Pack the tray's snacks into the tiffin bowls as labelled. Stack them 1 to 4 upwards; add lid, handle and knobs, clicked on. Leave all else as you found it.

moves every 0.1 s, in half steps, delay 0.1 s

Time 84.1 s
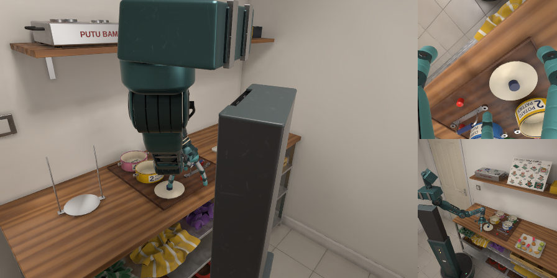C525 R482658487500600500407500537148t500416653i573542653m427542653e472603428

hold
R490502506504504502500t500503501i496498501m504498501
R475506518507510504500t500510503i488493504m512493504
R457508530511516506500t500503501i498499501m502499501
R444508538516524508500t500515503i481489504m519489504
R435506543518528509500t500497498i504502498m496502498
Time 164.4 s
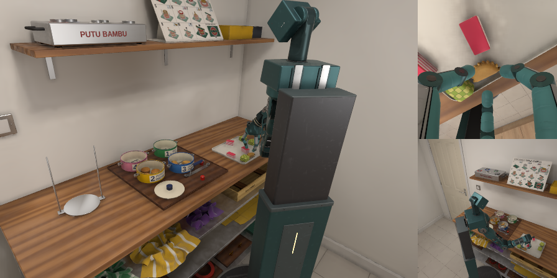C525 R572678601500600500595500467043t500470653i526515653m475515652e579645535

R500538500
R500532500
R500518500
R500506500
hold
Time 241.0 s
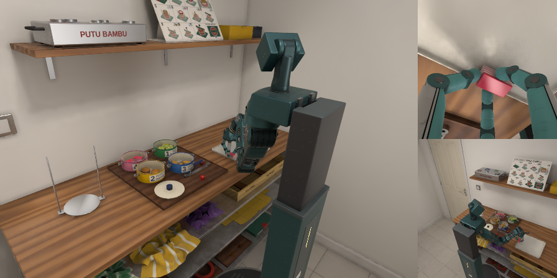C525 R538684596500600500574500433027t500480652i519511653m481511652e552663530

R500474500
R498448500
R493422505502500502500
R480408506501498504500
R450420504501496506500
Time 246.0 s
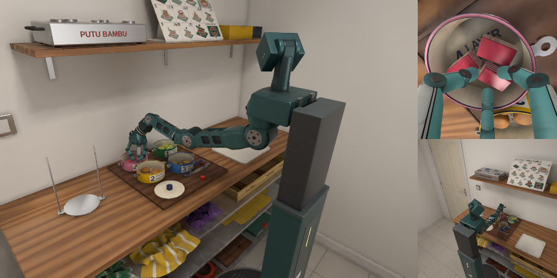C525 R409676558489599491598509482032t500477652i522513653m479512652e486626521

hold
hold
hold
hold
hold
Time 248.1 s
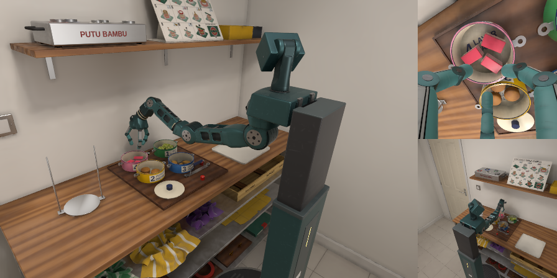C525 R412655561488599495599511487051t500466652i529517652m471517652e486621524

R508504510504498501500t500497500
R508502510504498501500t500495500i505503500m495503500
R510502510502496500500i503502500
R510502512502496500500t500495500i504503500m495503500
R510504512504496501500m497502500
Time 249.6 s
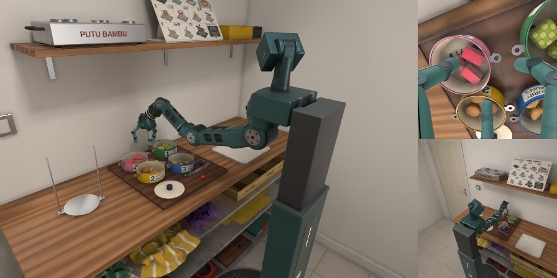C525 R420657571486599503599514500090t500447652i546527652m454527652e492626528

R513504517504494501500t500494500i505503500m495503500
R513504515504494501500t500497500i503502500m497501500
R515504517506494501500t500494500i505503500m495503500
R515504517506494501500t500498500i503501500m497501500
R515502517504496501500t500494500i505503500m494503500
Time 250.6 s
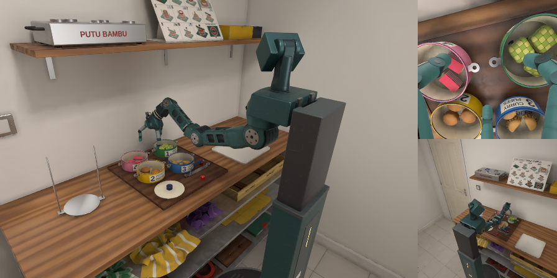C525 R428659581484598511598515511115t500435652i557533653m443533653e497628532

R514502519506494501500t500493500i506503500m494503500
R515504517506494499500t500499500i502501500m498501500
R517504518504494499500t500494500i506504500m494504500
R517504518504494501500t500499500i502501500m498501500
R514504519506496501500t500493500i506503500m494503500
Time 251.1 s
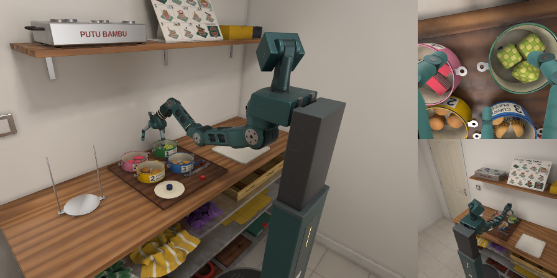C525 R432660586483598514597514517128t500428653i563536653m437536653e500629534

R514504519506496499500t500498500i502501500m498501500
R516504520506494499500t500493500i506503500m494503500
R518504522506492499500t500498500i502501500m498501500
R521506527506492499500t500493500i506503500m494503500
R526504532508490500500t500498500i502501500m498501500
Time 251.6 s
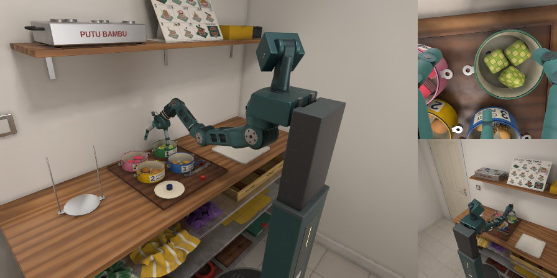C525 R436662592483597519596513524142t500421653i569540653m432540653e503629537

R531506537510490500500t500496500i504502500m496502500
R527508534510490500500t500498500
R516506520
hold
hold
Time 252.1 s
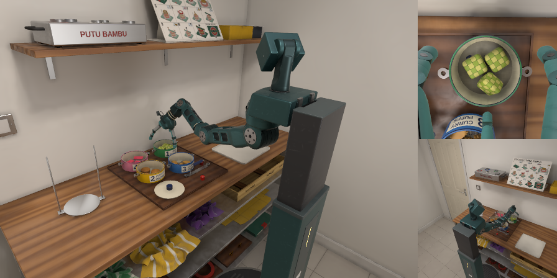C525 R442663599481595524594511531148t500416652i573542653m427542653e506629539

R498520500
R500542500
R500554500
R500554500
R500550498
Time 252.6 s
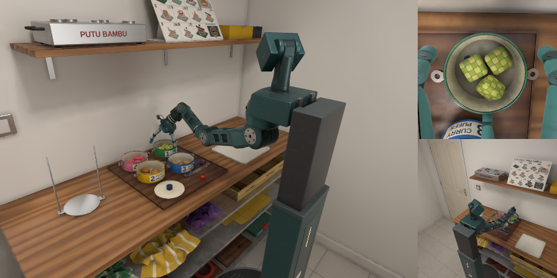C525 R442672599481595524594511531148t500416653i573542653m427542653e507632538

R500540500
R500524500
R500508500
hold
Rt500503500i497499500m503499500
Rt500505500i496497500m504498500
Rt500505500m504498500
Rt500504500i497498500m503498500
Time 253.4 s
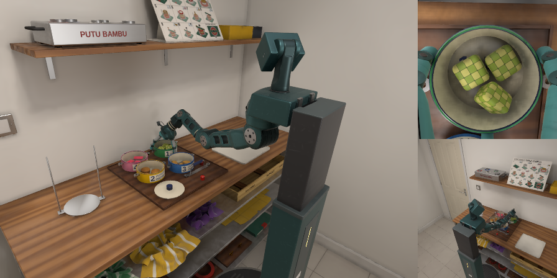C525 R442679599481595524594511531145t500419653i570540653m430540653e507634538

Rt500504501i493496502m507496502
Rt500518504i474485505m526485505
Rt500532504i456475502m544475502
Rt500538503i451472499m550471499
Rm550471499
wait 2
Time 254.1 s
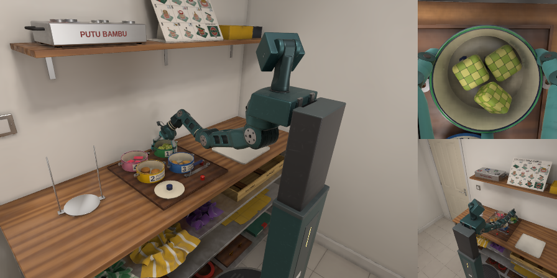C525 R442679599481595524594511531138t500423653i566538653m433539653e507634538

R500480500
R500456500
R498424502
R499406496
R496404481502506500500
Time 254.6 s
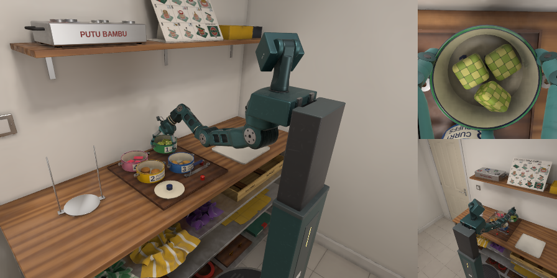C525 R442665599481595524594511531137t500422653i566538653m434538654e506630539

R490422459500514500500m547472498
R480448432500520500500
R473470415500524500500
R471480406500524500500
R473478404500524500500i453472499m547472498
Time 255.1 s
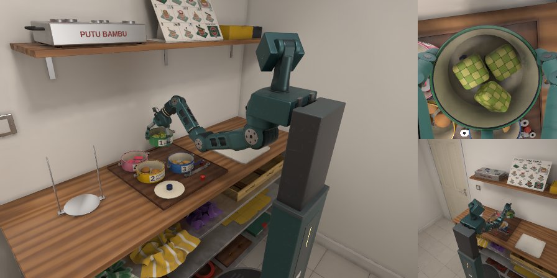C525 R436653581486595527598511514137t500422653i566538653m434538654e500637529

R475480407500524500500i453472499m546472498
R476482413500522500500i453472499m546471498
R480484430500518500500i453472499m546471498
R488488452500512500500i453472499m546471498
R495492476500506500500i453472499m546471498
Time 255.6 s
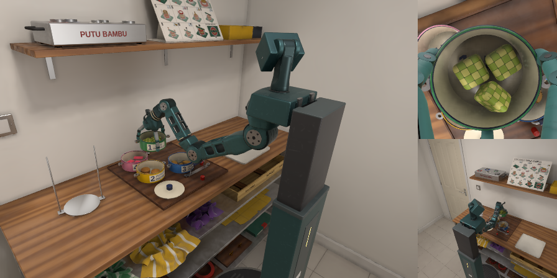C525 R431649561491595529599511496137t500422653i566538653m434538654e492642516

Ri453472499m546471499
Ri454472499m546471499
Ri454471499m546471499
Ri454471499m546471498
R500488498i454471499m546471499e498490500
R500474500i454471499m546471499e498476500
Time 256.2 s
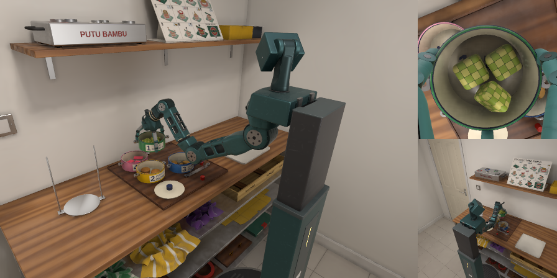C525 R431649560491595529599511495137t500422653i566538653m434538654e492642516

R500458500i454471499m546471499e498462500
R502446498i454471499m545470499e496452501
R502446498i454471499m545470499e498452502
R500452498i454471499m545470499e498454500
R500456500i454471499m545470499e500458498
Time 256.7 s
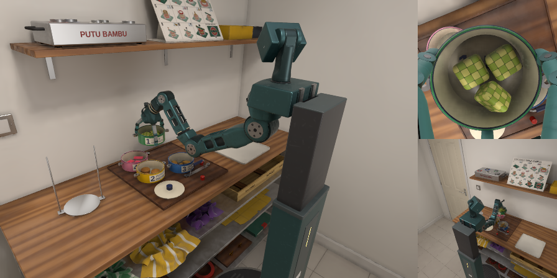C525 R431638560491595529599511495137t500422653i566538653m434538654e491632516

R500456500i454470499m545470499e498458500
R502458500i454470499m545470499e498460500
R502460498i454470499m545470499e500462498
R502466498i454470499m545470499e503466497
R500480498i454470499m545470499e503476497
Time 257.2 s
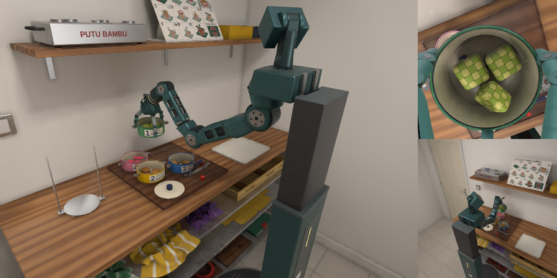C525 R431627560491595529599511495137t500422653i566538653m434538654e492621516

Ri454470499m545470499
Ri454470499m545470499
Ri454470499m544469499
Ri454470499m544469499
Ri454470499m544469499
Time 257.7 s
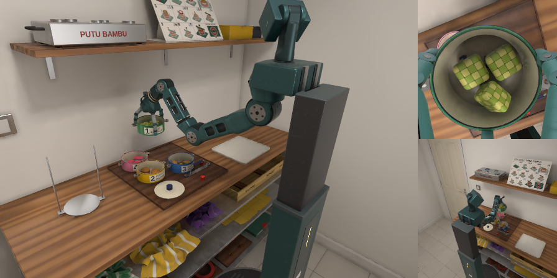C525 R431625560491595529599511495137t500422653i566538653m434538654e492619516

Ri454469499m544469499 B494500507
Ri454469499m544469499 B482500521
Ri454469499m544469499 B466499540
R505490487i454469499m544469499 B454498555
Ri454469499m544469499 B448497563
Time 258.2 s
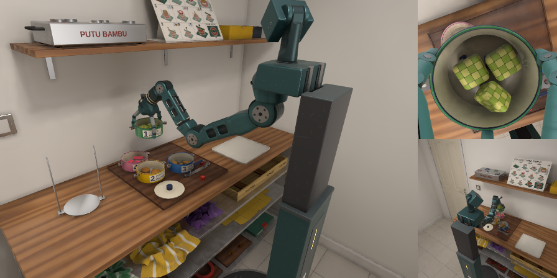C525 R429626549490595528599510501137t500422653i566538653m434538654e494618507

Ri455469499m544469499 B449497561
Ri455469499m544469499 B456498551
R498502510500500500500i455469499m544469499 B468499536
Ri455469499m544468499 B483499519
R495502509i455469499m543468499
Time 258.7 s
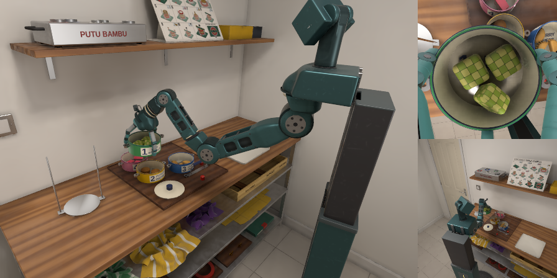C525 R436624502483595527597511521137t500422653i566538653m434538654e506619476

Ri455469499m543468499
R495500504i455469499m543468499
Ri455468499m543468499
Ri455468499m543468499
Ri455468499m543468499
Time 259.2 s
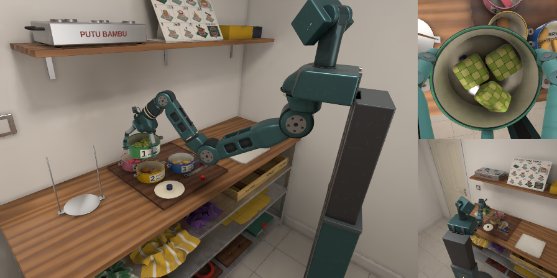C525 R435625502484595526597511522137t500422653i566538653m434538654e507618475

Ri455468499m543468499
Ri455468499m543468499
Ri455468499m543468499
Ri455468499m543468499
Ri455468499m543468499 B500500504
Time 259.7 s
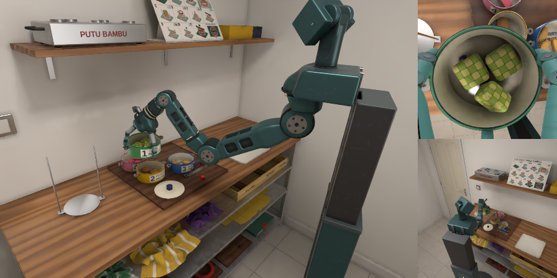C525 R435625502483595526597511522137t500422653i566538653m434538654e507618475

Ri455468499m542468499 B500500514
Ri455468499m542468499 B500500528
R500498496i455468499m542468499 B500500541
R498498495i456468499m542468499 B500500552
Ri456468499m542468499 B500500560
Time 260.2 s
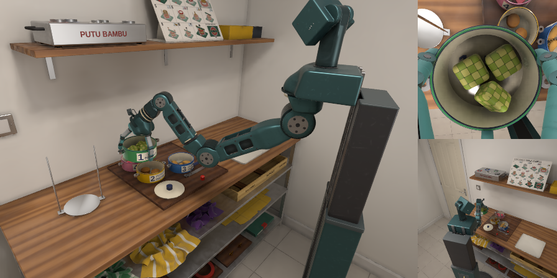C525 R432625490481595525595511529137t500423653i566538653m434538654e505619469

R501496496i456468499m542468499 B500500567
Ri456468499m542468499 B500500573
Ri456468499m542468499 B500500577
R501496499i456468499m542468499 B500500577
Rt500538502i456468499m542468499 B501500575
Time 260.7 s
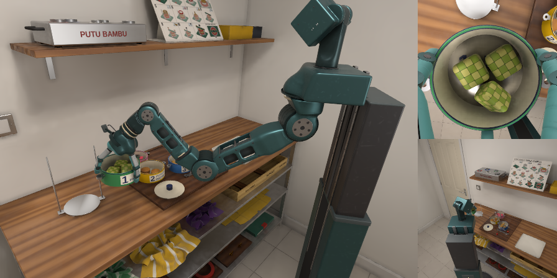C525 R425625442475595519583511554137t500423653i566538653m434538654e501618440

Ri456468499m542468499 B501500572
Ri456468499m542468499 B500500566
Ri456468499m542468499 B500500557
Ri456468499m541468499 B500500547
R502496503i456468499m541468499 B500500537
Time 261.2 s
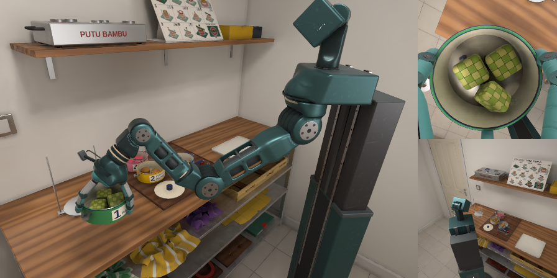C525 R429625404472595513569511572137t500423653i566538653m434538654e503618421

Ri456468499m541468499 B500500524
R500496504i456468499m541468499 B501500511
R501498506i456468499m541468499 B506500496
R500498504i456468499m541468499 B518499480
Ri456468499m541468499 B533499465
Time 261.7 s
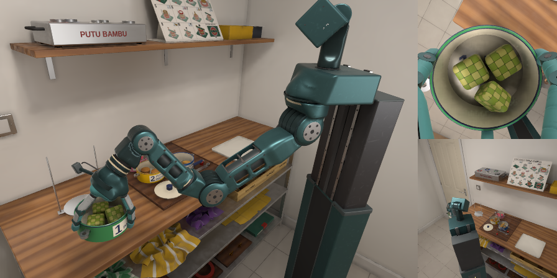C525 R431625393471595511564511576137t500423653i566538653m434538654e501619416

R488502503i456468499m541468499 B545498455
Ri456468499m541468499 B554497447
R493502504i457468499m541468499 B560497440
Ri457468499m541468499 B560497440
Ri457468499m541468499 B555497443
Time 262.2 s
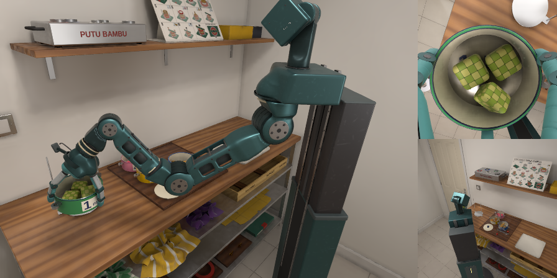C525 R400625420473595516576511564137t500423653i566538653m434538654e476618429

Ri457468499m540468499 B548498449
Ri457468499m540468499 B537498462
Ri457467499m540468499 B523499476
R507492496i457467499m540468499 B509500491
R511490492i457467499m540468499
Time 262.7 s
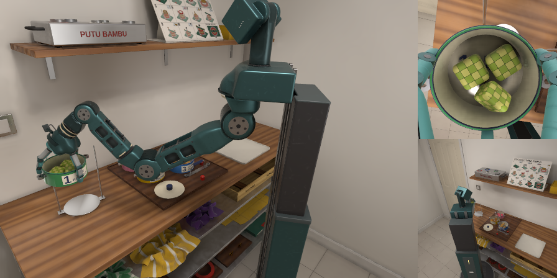C525 R375626451477595519586511550137t500423653i566538653m434538654e452618447

Ri457467499m540468499
Ri457467499m540468499
Ri457467499m540468499
R494502503i457467499m540468499
Ri457467499m540468499
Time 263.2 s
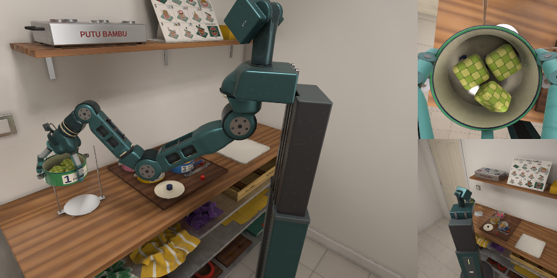C525 R377625450476595520586511550137t500423653i566538653m434538654e452619446

Ri457467499m540468499
Ri457467499m540468499
Ri457467499m540468499
R500496506500502500500i457467499m539468499
R499490521500508500500i457467499m539468499
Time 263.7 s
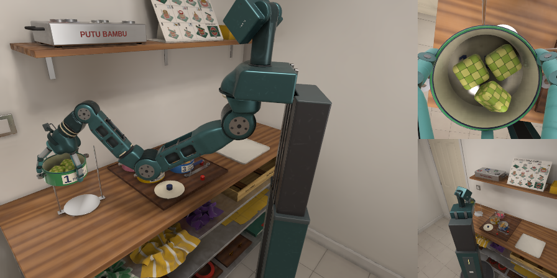C525 R377625450476595520586511550137t500423653i566538653m434538654e452618447

R497480540499516499500i457467499m539468499
R496470558500526497500i458467499m539468499
R494468571500532497500i458467499m539468499
R486478579499534499500i458467499m539468499
R477490576499532499500i458467499m539468499
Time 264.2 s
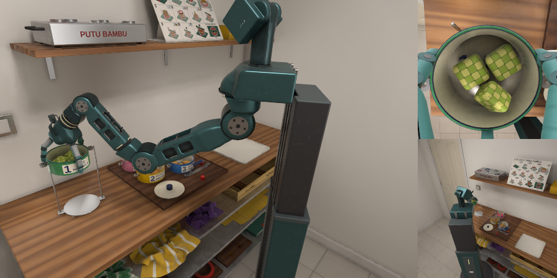C525 R375620462482596523594510534137t500423653i566538653m434538654e449613451

R473500561499524499500i458467499m539468499
R476506541500516500500i458467499m539468499
R487504521501508501500i458467499m539468499
Ri458467499m539467499
Ri458467499m539467499
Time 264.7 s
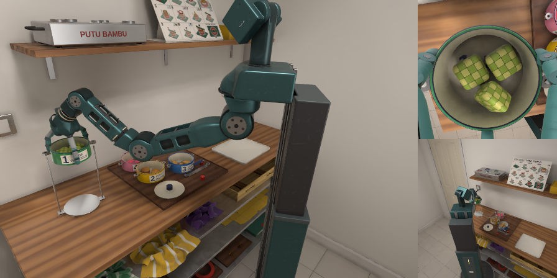C525 R370621477488596525599509515137t500423653i566538653m434538654e447606457

Ri458467499m538467499
Ri458467499m538467499
Ri458467499m538467499
R500506500i458467499m538467499
R499520499499502499500i458467500m538467500
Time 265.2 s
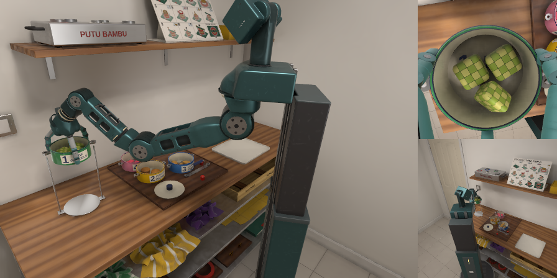C525 R370621477487596525598509515137t500423653i566538653m434538654e447606457

R501530499i458467500m538467500
R501532499i458467500m538467500
R501524499i458467499m538467499
Ri458467500m538467500
Ri458467500m538467500
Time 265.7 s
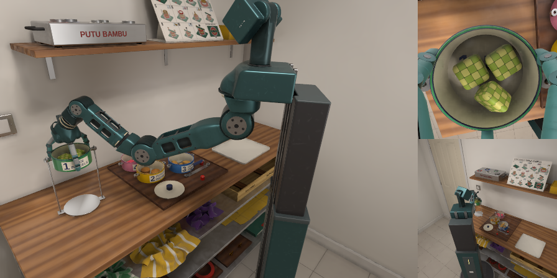C525 R370628476488596525599508514137t500423653i566538653m434538654e449610456

Ri458467500m538467500
Ri459467500m538467500
Ri459467500m537467500
Ri459467500m537467500
Ri459467500m537467500
Ri459467500m537467500
Ri459467500m537467500
Ri459467500m537467500
Ri459467500m537467500
R503502500i459467500m537467500
R503526500501498499500i459467500m537467500
R503552500500498497500i459467500m537467500
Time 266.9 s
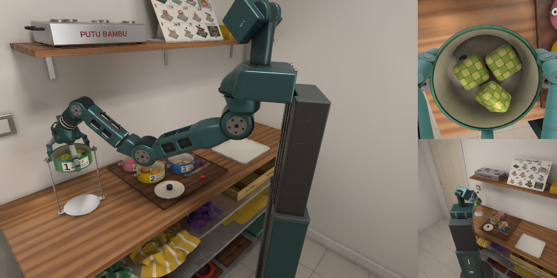C525 R370631476489596525599508515137t500423653i566538653m434538654e449611456

R501572501i459467500m537467500
R501584501i459467500m537467500
R500590500i459466500m536467500
R501590499i459466500m536467500
R501588499i459466500m536467500
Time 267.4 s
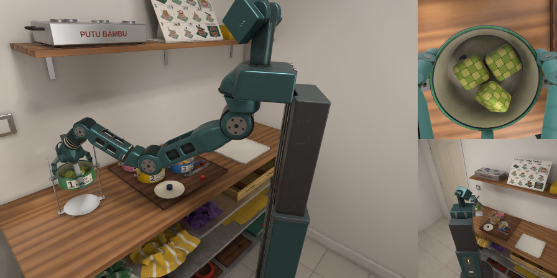C525 R370651477490596524599507515137t500423653i566538653m434538654e454619456

R501588499i459466500m536467500
R501588499i459466500m536467500
R501582499i459466500m536467500
R500564500i460466500m536467500
R501546501t500527503i470479503m527477502
